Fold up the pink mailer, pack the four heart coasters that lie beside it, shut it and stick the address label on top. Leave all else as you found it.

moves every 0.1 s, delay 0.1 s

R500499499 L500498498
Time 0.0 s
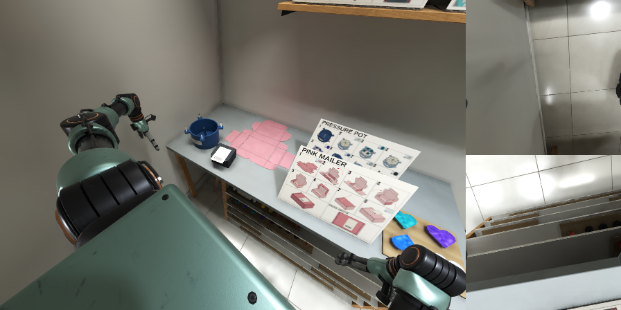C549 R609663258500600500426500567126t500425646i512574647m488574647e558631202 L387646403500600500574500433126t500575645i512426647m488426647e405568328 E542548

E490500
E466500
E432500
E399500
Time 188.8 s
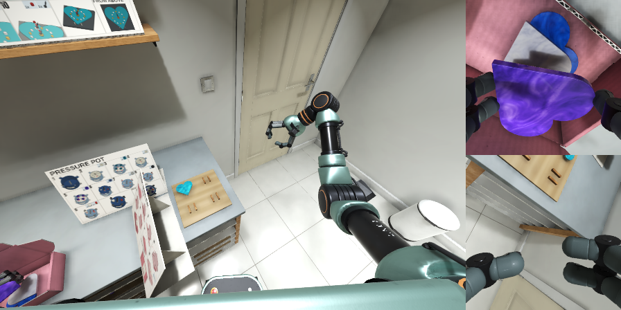C549 R543615373440579509429442540028t500477630i512522631m488523631e576602295 L298680247479597509458500409079t500551646i512455647m488454647e364570215 E497548

L499527498
L500530499500499501500
L502526500
L502519500500500500500t500491500i500507499m500506499
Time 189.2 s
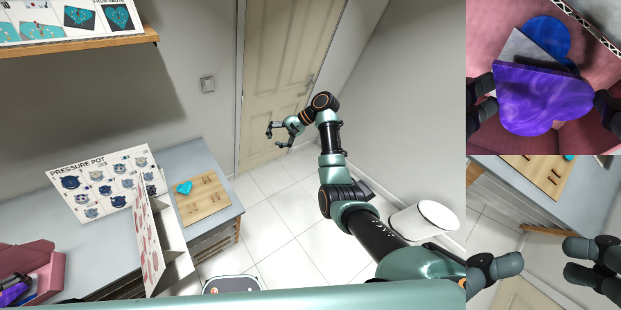C549 R543615373440579509429442540028t500477630i512522631m488523631e577602296 L297693247479597509460500409079t500551646i512455647m488454647e372592220 E497548

L502508499t500497500i500502500m500502500
L502503499t500501500i500499500m500499500
Lt500502500i500498501m500498500
L499500499t500504500i500497500m500497500
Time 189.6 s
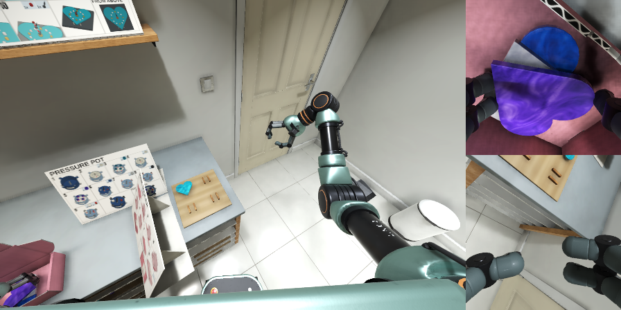C549 R543615373440579509429442540028t500477630i512522631m488523631e576602295 L297696246480598509459500409081t500552645i512454646m488453647e373595224 E497548

Lt500504500i500495500m500495500
Li500492500m500492500
Li500492501m500492500
Lm500493500
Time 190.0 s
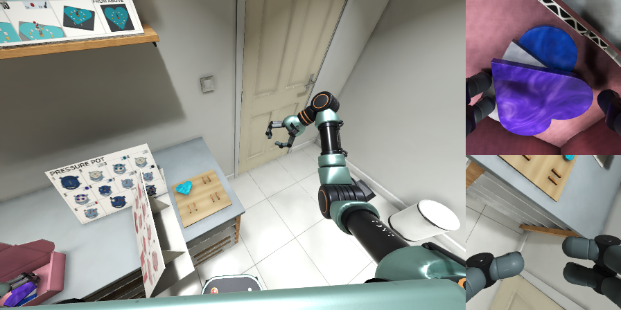C549 R543615373440579509429442540028t500477630i512522631m488523631e576602296 L297696247480597510459500409091t500556646i512447646m488448646e373595225 E497548

Li500500501m500495500
Lt500499500i500502500m500499500
Lm500501500
hold
Lm500502500
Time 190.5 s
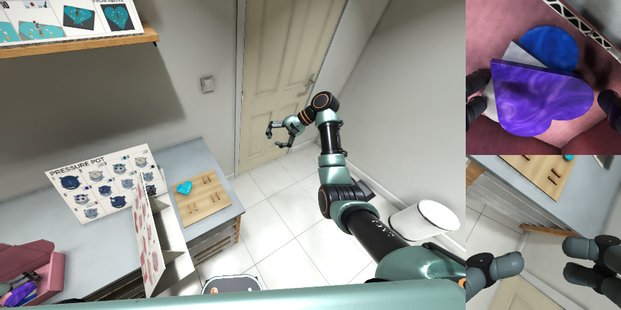C549 R543615373440579509429442540028t500477630i512522631m488523631e576602296 L298697247480598509459500409094t500555645i512445647m488444647e374595225 E497548

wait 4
L502498500
L503498500
hold
hold
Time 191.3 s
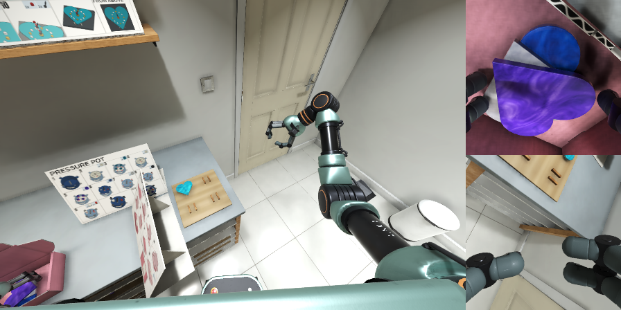C549 R543615373440579509429442540028t500477630i512522631m488523631e576602295 L298697247480597509459500409093t500555645i512445647m488445646e373595224 E497548

hold
L499486500
L499473500
L503467500500499500500
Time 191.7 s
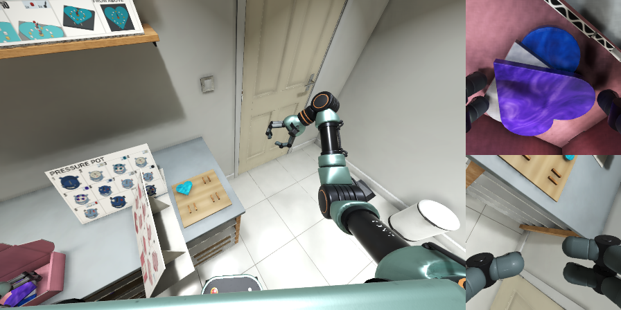C549 R543615373440579509429442540028t500477630i512522631m488523631e576602295 L297693247479597509459500409093t500555645i512445647m488445647e371589218 E497548

L508470501500498498500
L510471502499498496500
L515473504497496494500t500504500i500497500m500497500
L530480510494491488500
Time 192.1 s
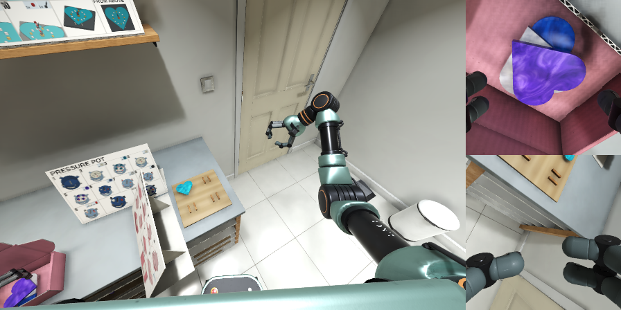C549 R543615373440579509429442540028t500477630i512522631m488523631e576602296 L299683248481598508461500408093t500555645i512445647m488445647e366576215 E497548

L543487514492487483500
L548488517491484482500
L548486518490483484500
L547484520490482486500
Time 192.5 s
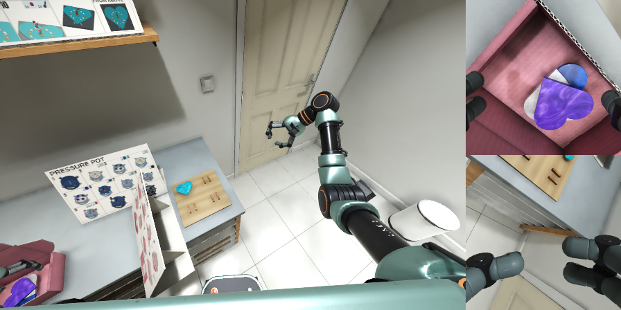C549 R543615373440579509429442540028t500477630i512522631m488523631e576602295 L315677253501600496477497403099t500559646i512443647m488442647e362564221 E497548

L545482522491481488500
L542480526491481491500
L539479530492480493500
L535480534493478496500
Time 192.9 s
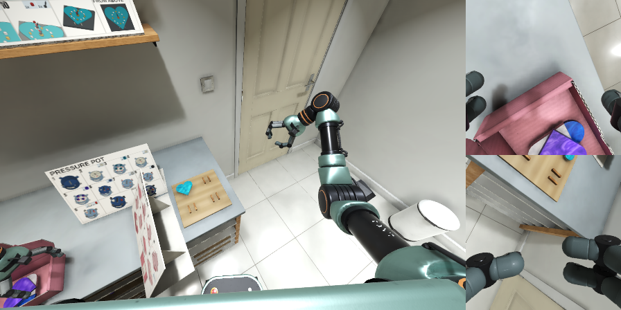C549 R543615373440579509429442540028t500477630i512522631m488523631e576602295 L333670263520597486502485401099t500559646i512443647m488442647e362563225 E497548

L531480537495477499500
L526481541497477502500
L522482543499477503500
L519484547501476504500
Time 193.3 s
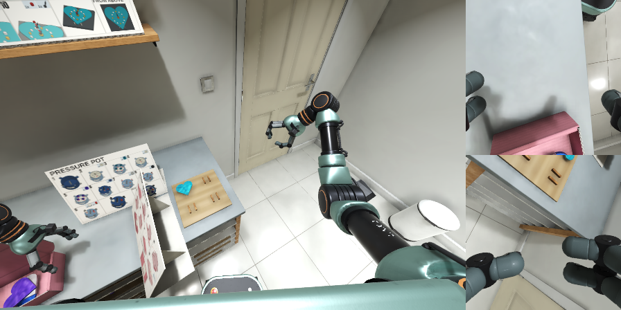C549 R543615373440579509429442540028t500477630i512522631m488523631e576602295 L346663279527595486531477408099t500559646i512443647m488442647e363569225 E497548

L516485548502476505500
L515487548503476505500
L514487548504477504500
L514487549504476503500
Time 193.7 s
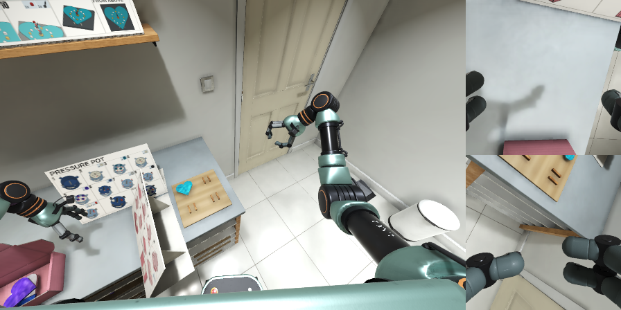C549 R543615373440579509429442540028t500477630i512522631m488523631e576602295 L353657302524597498565483426099t500559646i512443647m488442647e368584231 E497548

L515487549504476503500
L516487549504476503500
L517487547505477502500
L518487547505476501500
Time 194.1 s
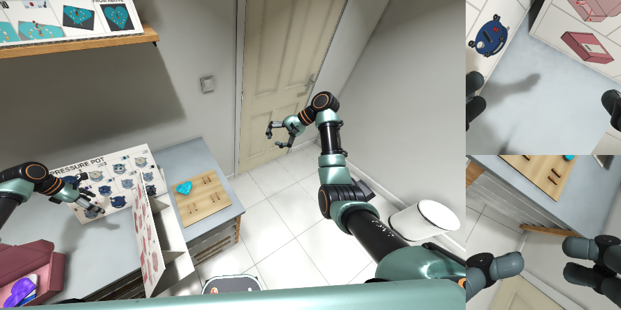C549 R543615373440579509429442540028t500477630i512522631m488523631e576602295 L359652323518598510586489451099t500559646i512443647m488442647e375595242 E497548

L520488546504477500500
L523488547503476500500
L525489544502477500500
L528489544502476499500
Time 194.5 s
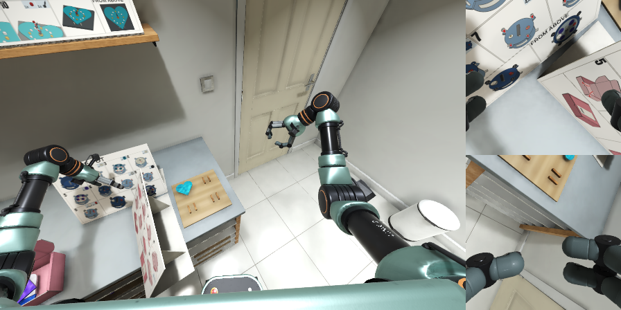C549 R543615373440579509429442540028t500477630i512522631m488523631e576603295 L367647342513597520598490482099t500559646i512443647m488442647e385601257 E497548

L530490541502476498500
L534493540501475498500
L538496538500475499500
L542499534499475499500
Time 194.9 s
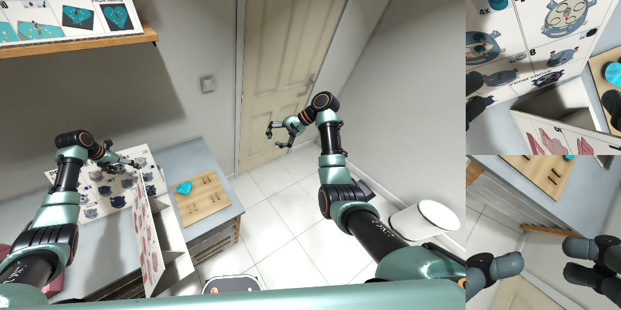C549 R543615373440579509429442540028t500477630i512522631m488523631e576603295 L377644358509596525599488512099t500559646i512443647m488442647e394604268 E497548

L544503529498476499500
L546509523497476499500
L548514518497476500500
L548519511496476501500
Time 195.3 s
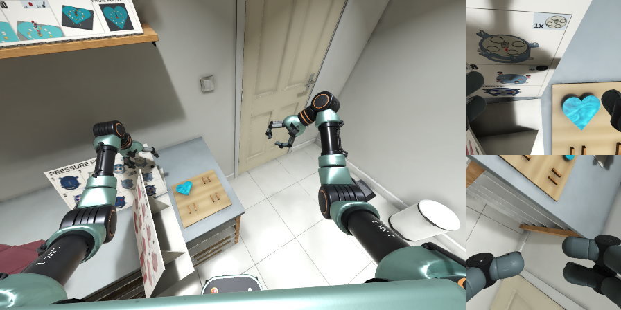C549 R543615373440579509429442540028t500477630i512522631m488523631e576603295 L395646371502597523588488545099t500559646i512443647m488442647e411605280 E497548

L547524505496477502500
L544528499496478503500
L542531493497479503500
L539535487498481504500
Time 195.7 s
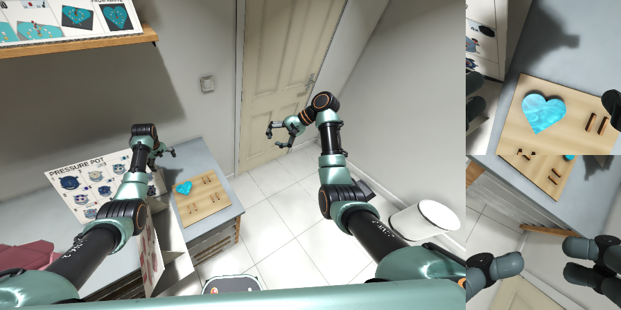C549 R543615373440579509429442540028t500477630i512522631m488523631e576603295 L416657374491598516566494575099t500559646i512443647m488442647e431608285 E497548

L535536483498482504500
L531537480499483504500
L528537478499483503500
L523533479500486503500
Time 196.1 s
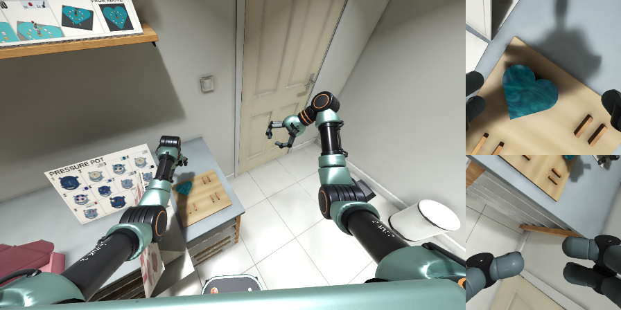C549 R543615373440579509429442540028t500477630i512522631m488523631e576603295 L428671368483598511548499588099t500559646i512443647m488442647e441612282 E497548

L517525483501489503500
L508514489
L502504496500498500500
hold
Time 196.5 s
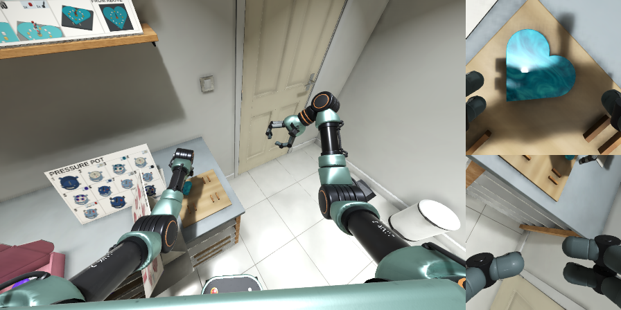C549 R543615373440579509429442540028t500477630i512522631m488523631e576603295 L436682361478597508533500594099t500559646i512443647m488442647e447615277 E497548

hold
hold
hold
L499498498
L498499498
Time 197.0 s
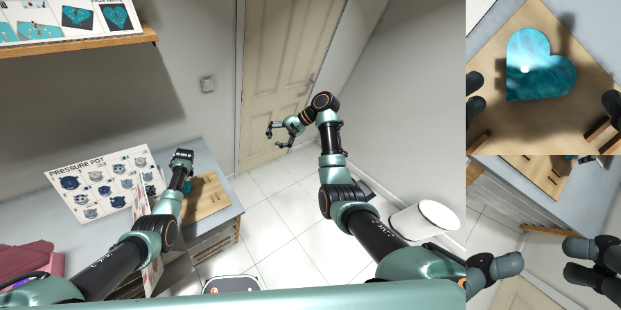C549 R543615373440579509429442540028t500477630i512522631m488523631e576603295 L436682362479597507533500594099t500559646i512443647m488442647e447615278 E497548

hold
L499499499
hold
hold
L498505500
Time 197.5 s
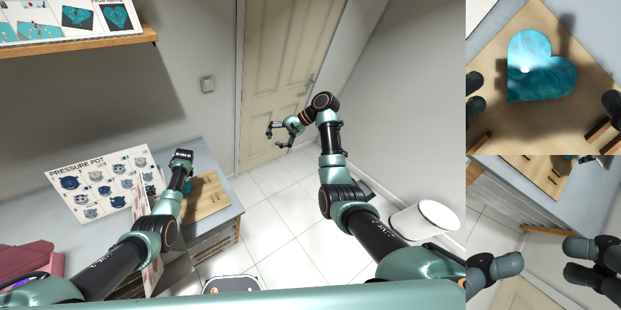C549 R543615373440579509429442540028t500477630i512522631m488523631e576603295 L435682362479597507533500594099t500559646i512443647m488442647e446615278 E497548

L496514501
L494521501
L494524502500499500500
L496522502
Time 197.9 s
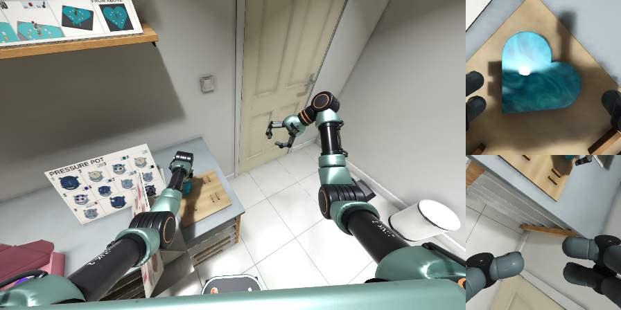C549 R543615373440579509429442540028t500477630i512522631m488523631e576603295 L434689362479597507533500594099t500559646i512443647m488442647e445614280 E497548

L498518500
L499511498
hold
hold
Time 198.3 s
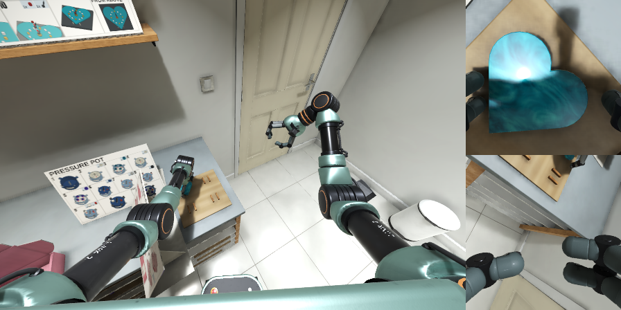C549 R543615373440579509429442540028t500477630i512522631m488523631e576603295 L433696363479597507532500595099t500559646i512443647m488442647e444610284 E497548

Lt500496500i500501500m500502500
Lt500488500i500510500m500510500
Lt500487500i500511500m500512500
Li500511499m500512498
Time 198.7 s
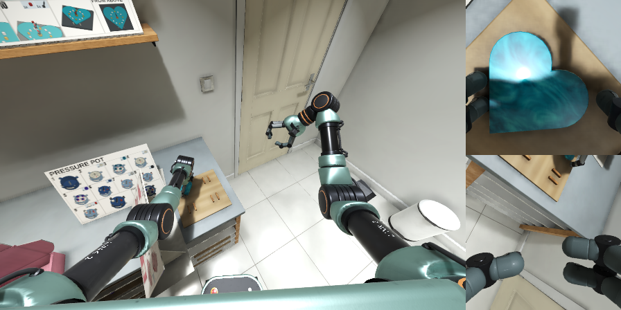C549 R543615373440579509429442540028t500477630i512522631m488523631e576603295 L433696363479597507532500595086t500551646i512448647m488448647e444610284 E497548

Lt500501500i500508496m500508496
Lt500502500i500501500m500502500
Lt500495500i500502501m500502502
Lt500489500i500503502m500503502
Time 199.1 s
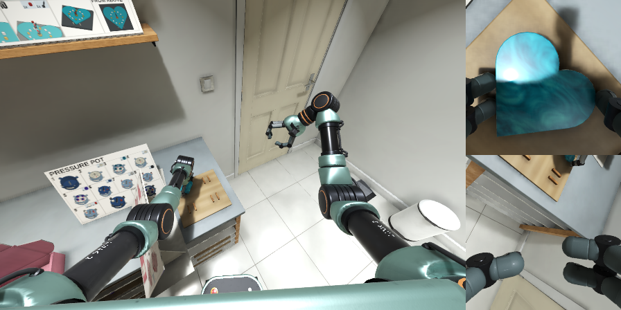C549 R543615373440579509429442540028t500477630i512522631m488523631e576603295 L433696363479597507532500595082t500552645i512453646m488453646e444610284 E497548

Lm500505501
L500499499t500487500i500511500m500512500
Li500512500
hold
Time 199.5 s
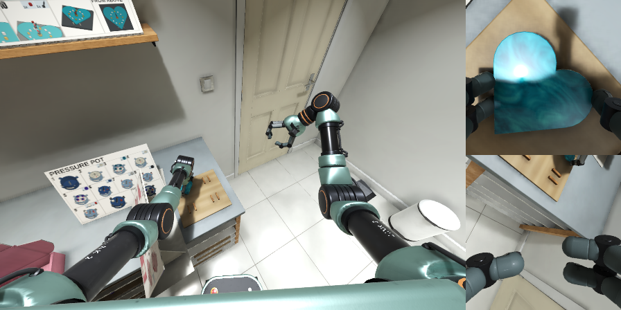C549 R543615373440579509429442540028t500477630i512522631m488523631e576603295 L433696363479597507532500595079t500549646i512453646m488453646e444610284 E497548

hold
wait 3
L499484499
L497468500
L490456506501501498500
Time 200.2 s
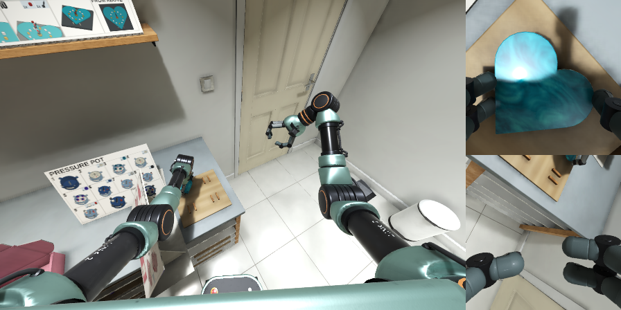C549 R543615373440579509429442540028t500477630i512522631m488523631e576603295 L433692363479597507532500595079t500550646i512454647m488454646e444610283 E497548

L483453512501502496500
L477452517502502495500
L476453517503501495500
L475453515504501495500
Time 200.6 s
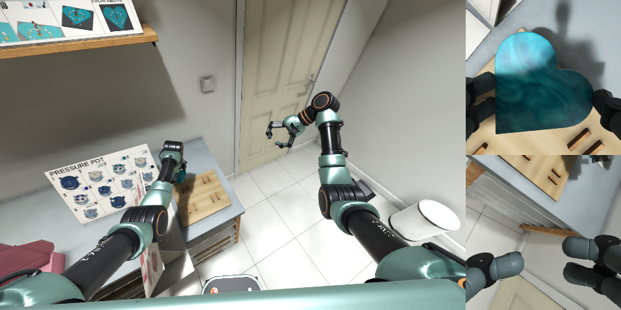C549 R543615373440579509429442540028t500477630i512522631m488523631e576603295 L426673369484598510534496594079t500550646i512454647m488454646e440611283 E497548

L475453513505501495500
L474452510506501495500
L473452507506501495500
L472454503507501495500
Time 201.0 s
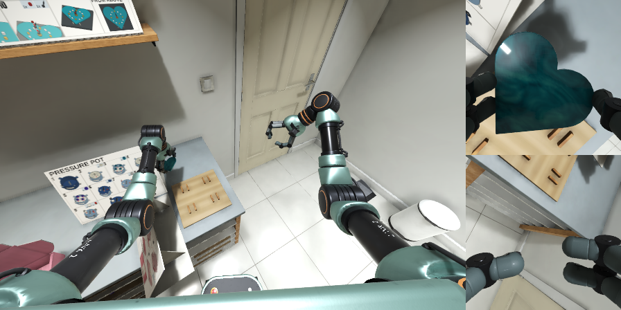C549 R543615373440579509429442540028t500477630i512522631m488523631e576603295 L416654375491598518535486593079t500550646i512454647m488454646e431608285 E497548

L469455500507502495500
L466457493507502496500
L465461486507501496500
L464469477505501496500
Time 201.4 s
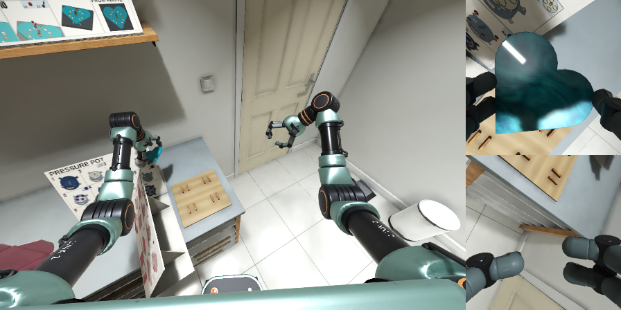C549 R543615373440579509429442540028t500477630i512522631m488523631e576603294 L403636374498596528536475590079t500550646i512454647m488454646e418605284 E497548

L463478469503501496500
L465490462500501496500
L468500458498501497500
L471509455495500497500
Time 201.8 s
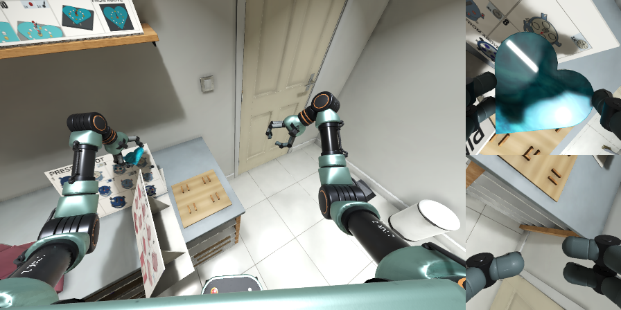C549 R543615373440579509429442540028t500477630i512522631m488523631e576603295 L389629362504595530535470589079t500550646i512454647m488454646e400605273 E497548

L475514454493500497500
L478519453491499497500
L480520455491499498500
L482522455490498498500
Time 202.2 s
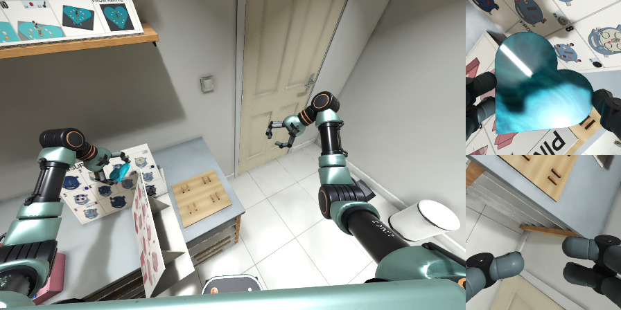C549 R543615373440579509429442540028t500477630i512522631m488523631e576603295 L378635343507598521534478591079t500550646i512454647m488454646e386603257 E497548

L483522454490498497500
L483522454489497497500
L483521454489496497500
L483522454489496498500
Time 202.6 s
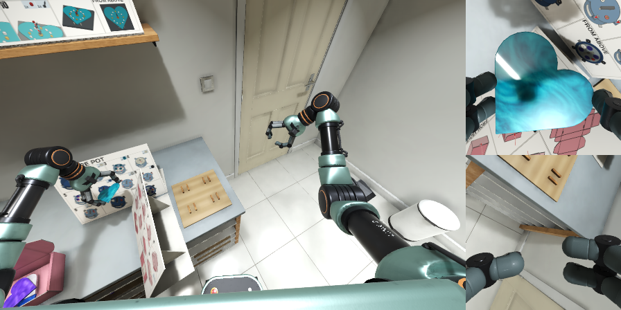C549 R543615373440579509429442540028t500477630i512522631m488523631e576602295 L371645324510599507530490595079t500550646i512454647m488454646e377598243 E497548

L482521453489495498500
L482520453489495498500
L481519453489494498500
L481518454490494499500
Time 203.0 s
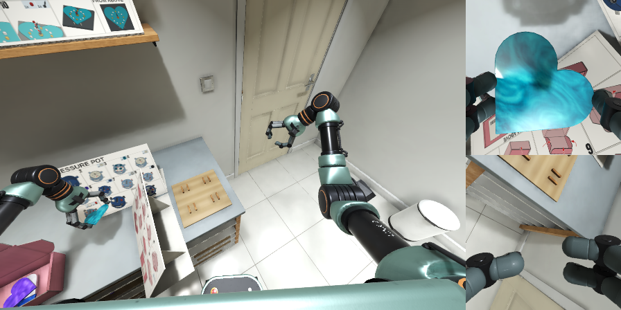C549 R543615373440579509429442540028t500477630i512522631m488523631e576602295 L363654305513599492523504597079t500550646i512454647m488454646e370590232 E497548

L479518454490493500500
L477517454491493500500
L475516455492493501500
L473515456493493502500
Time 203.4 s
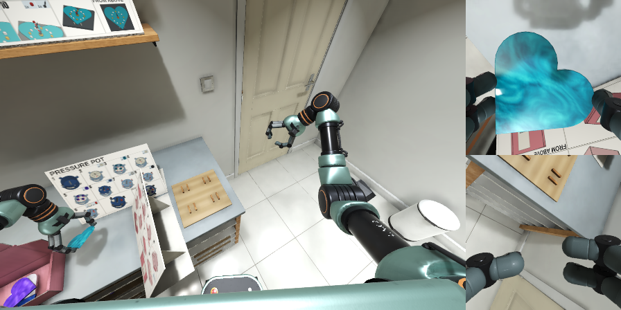C549 R543615373440579509429442540028t500477630i512522631m488523631e576602295 L354662287516597481513517598079t500550646i512454647m488454646e366581226 E497548

L472514458494492503500
L469513460496493504500
L465513462498494506500
L461513465501495508500
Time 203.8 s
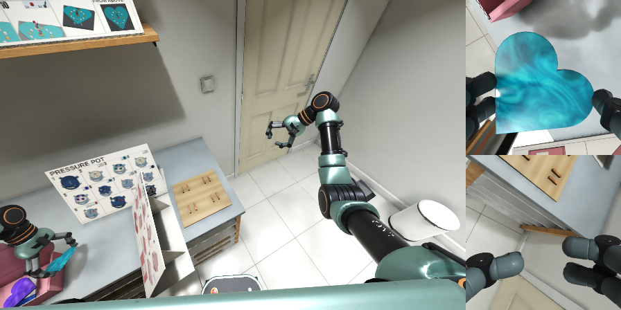C549 R543615373440579509429442540028t500477630i512522631m488523631e576602295 L339670268513596475501525597079t500550646i512454647m488454646e364572222 E497548

L460512469503496509500
L456511472505498510500
L455510475507500511500
L453510480509503513500
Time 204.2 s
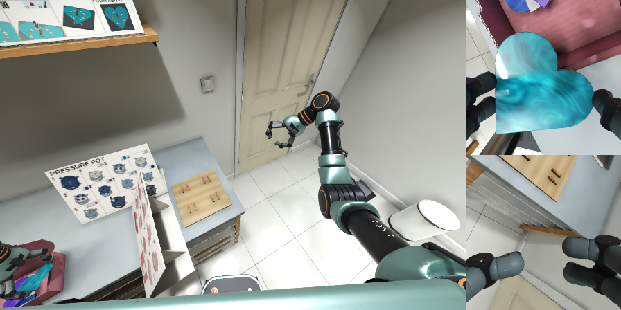C549 R543615373440579509429442540028t500477630i512522631m488523631e576602295 L323675258503598480495520598079t500550646i512454647m488454646e363569221 E497548

L453509485511505515500
L459508491512506515500
L467506495511507513500
L480503498507505509500
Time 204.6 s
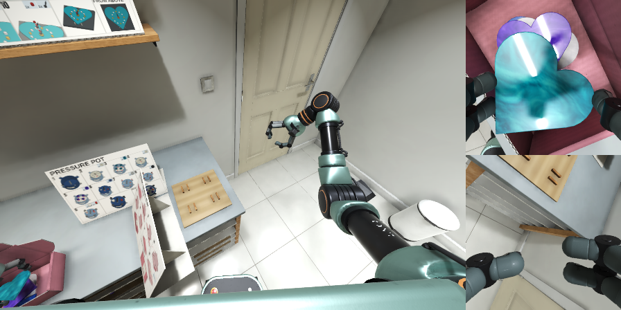C549 R543615373440579509429442540028t500477630i512522631m488523631e577602296 L304679253483598496499504600079t500550646i512454647m488454646e364571218 E497548

L493500499
hold
L502498499
hold
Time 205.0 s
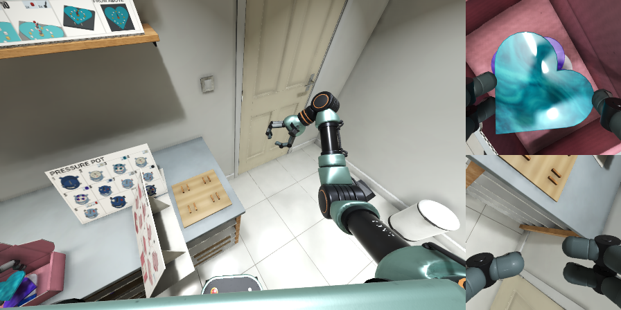C549 R543615373440579509429442540028t500477630i512522631m488523631e577602295 L300680253477597501502500600079t500550646i512454647m488454646e365573217 E497548

L501500499
L501509500
L501520500
L502528501
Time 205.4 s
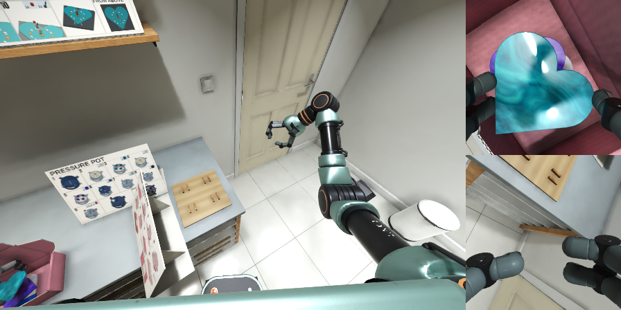C549 R543615373440579509429442540028t500477630i512522631m488523631e576602296 L300683253477597500502500600079t500550646i512454647m488454646e365576217 E497548

L502527501
L502522501
L502517500t500491500i500507500m500508500
L501508499t500497500i500502500m500503500
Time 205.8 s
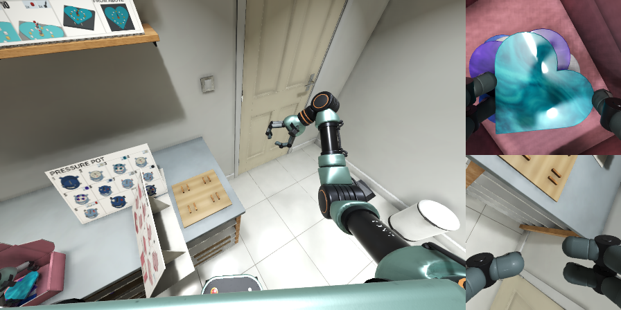C549 R543615373440579509429442540028t500477630i512522631m488523631e577602295 L301693254478598500502500600079t500550646i512454647m488454646e372591221 E497548

Lt500501500i500499500m500499500
Lt500502500i500498500m500498501
L500503499t500503500i500497500m500497501
Lt500504500i500496500m500496500
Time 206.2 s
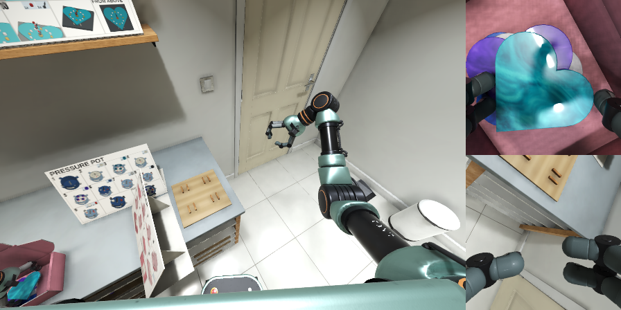C549 R543615373440579509429442540028t500477630i512522631m488523631e576602296 L300695254477597500502501600084t500552646i512451646m488451647e373594223 E497548

Lt500504500i500494500m500494500
Lt500502500i500493500m500494500
Li500493500
Li500494500m500499500
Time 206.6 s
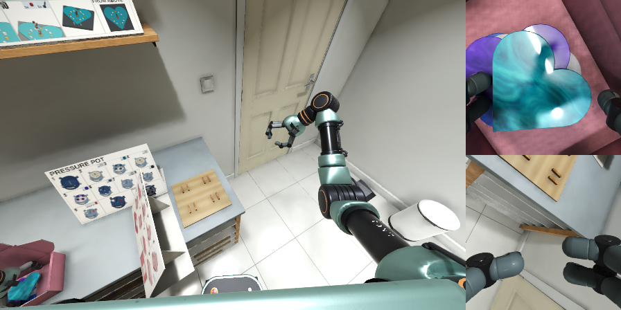C549 R543615373440579509429442540028t500477630i512522631m488523631e576602295 L300695254477597500502501600092t500556646i512447646m488445647e373594223 E497548

Lm500501500
hold
L501499499501499500500i500499501
L501499499i500501501
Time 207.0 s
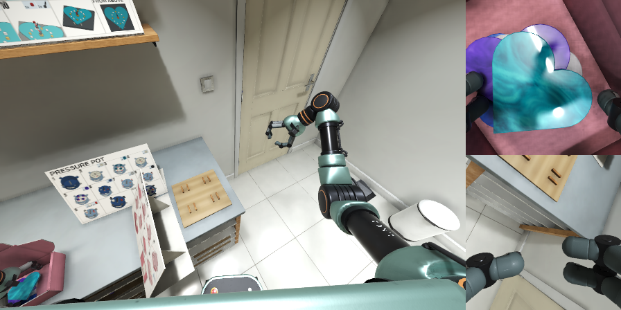C549 R543615373440579509429442540028t500477630i512522631m488523631e576602296 L300695254477597500502501600095t500555646i512442646m488445647e373594223 E497548

Li500502501
Li500503501
hold
L501497499i500504501
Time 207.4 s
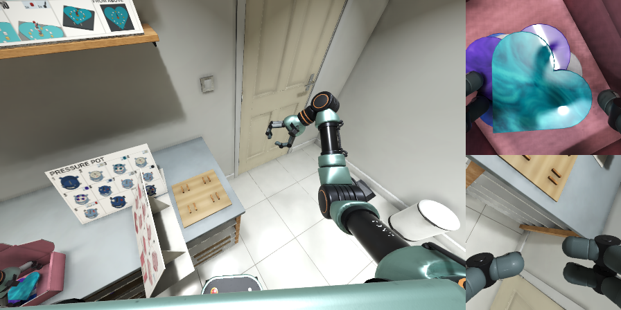C549 R543615373440579509429442540028t500477630i512522631m488523631e576602295 L300695254477597500502501600095t500556646i512442647m488445647e373594223 E497548

L500484499i500504500
L500470499i500504500
L506465498499502498500i500501500
L515468497497503495500
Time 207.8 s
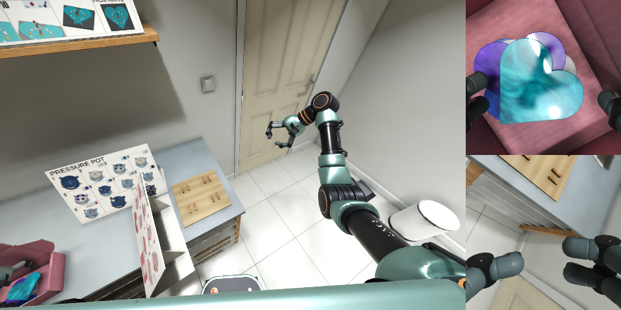C549 R543615373440579509429442540028t500477630i512522631m488523631e577602295 L301686254478598500502501600093t500556646i512446647m488445647e368583217 E497548

L523473499496505493500t500495500i500505500m500506500
L537483502493508489500t500489499i500511499m500512499
L548493504491512485500t500489498i500511497m500512496
L552496507491514484500t500492497i500512491m500513490
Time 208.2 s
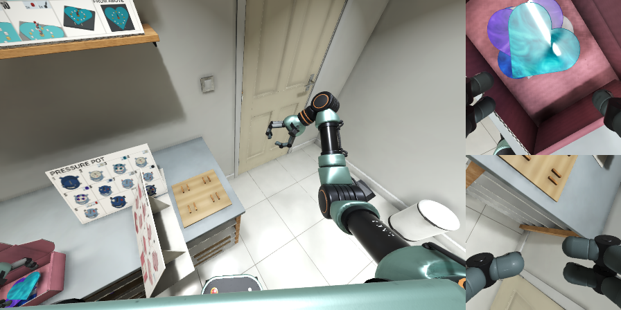C549 R543615373440579509429442540028t500477630i512522631m488523631e576602296 L312679254489599493512508599078t500548645i512453646m488453646e363568219 E497548

L551495511494516485500t500495496i500506493m500506493
L552493515496518485500t500495494i500504493m500504493
L550491519499519485500t500494492i500503495m500502496
L547489524502519486500
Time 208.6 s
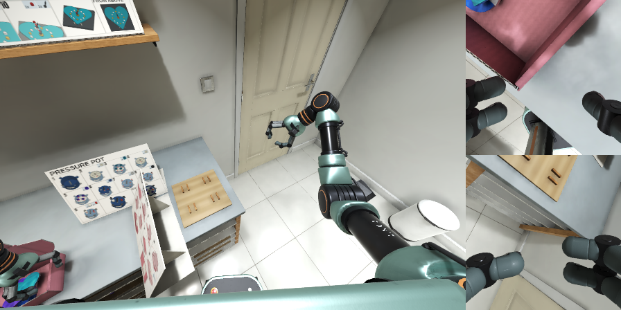C549 R543615373440579509429442540028t500477630i512522631m488523631e576602295 L336678261509598485540510591057t500539638i512464637m488464636e361560226 E497548

L544486529504521487500t500497498i500501500m500501500e500501502
L540483532507522488500t500497502i500503499m500504499e500503499
L536481534509521489500t500501501i500500499m500500499e501508496
L533480535511521490500t500499500i500501499m500501499e501510495
